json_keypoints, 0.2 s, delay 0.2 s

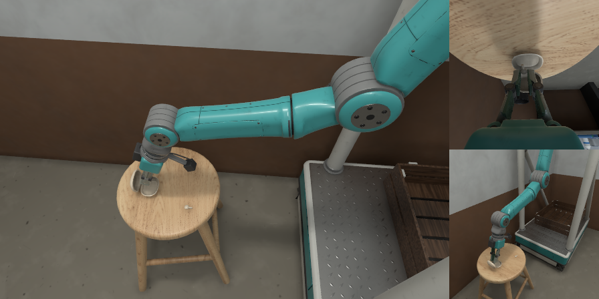R 903 1 497, 35 0 -94, 0 100 0, 13. Camera 657 425 1215, 5 -60 -80, -100 -9 0
{"arm": {"points": [861.7, 0.9, 609.4, 903.5, -15.1, 496.9, 903.5, 17.4, 497.0]}}

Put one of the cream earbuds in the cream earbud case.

{"arm": {"points": [861.6, 1.7, 594.6, 903.4, -12.6, 482.1, 903.5, 16.3, 482.1]}}
